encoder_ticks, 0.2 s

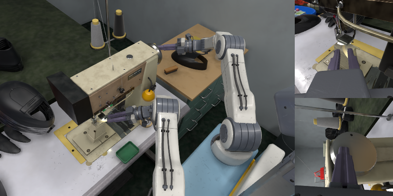R joints 46 63 67 84 74 141, 853 -451 1148, 79 56 -26, -21 -15 -97, 0. L joints -48 81 67 103 -71 -34, 789 -50 949, 68 62 -39, 67 -74 0, 16. Torso joints 855. Camera 272 337 1850, 41 -52 -75, -72 -69 8
2576,2764,2815,3001,2892,3656,0,1499,2968,2810,3220,1242,1658,16,855

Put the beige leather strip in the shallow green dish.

2594,2764,2875,2994,2904,3596,1,1499,2967,2811,3219,1242,1658,16,854
